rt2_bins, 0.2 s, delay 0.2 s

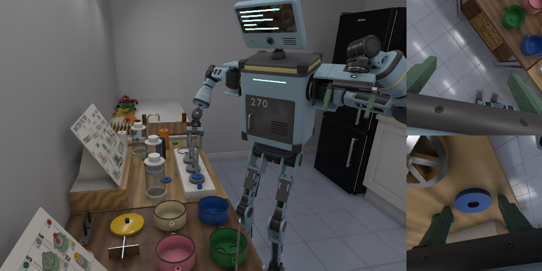R 91 -492 18, 43 24 -87, -50 86 -1, 70. L 396 392 456, 44 -1 -90, 0 -100 1, 110. Base. Camera 1315 532 654, -75 -58 -33, -62 79 1

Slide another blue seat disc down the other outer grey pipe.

0 128 128 128 128 128 128 158 128 128 128 128 128 128 0 128 128 128
